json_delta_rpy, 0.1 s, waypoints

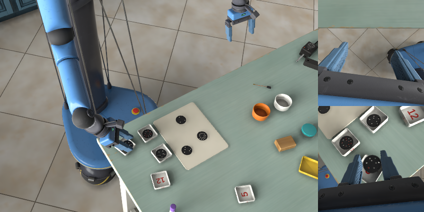R 450 -261 51, 49 44 -75, 68 -73 1, 41. L 467 402 150, 25 -3 -97, -44 -89 -9, 94. Base. Camera 989 -751 1342, -36 44 -82, 74 67 3

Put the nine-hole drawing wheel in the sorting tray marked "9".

{"right": {"position": {"x": -16.0, "y": 1.1, "z": -16.8}, "rotation": {"roll": -0.2, "pitch": 0.5, "yaw": 3.5}, "grip": 0.40}, "left": {"position": {"x": 0.1, "y": -0.1, "z": -0.3}}, "base": {"forward": 0.5, "left": 0.6, "turn_left": 0.0}}
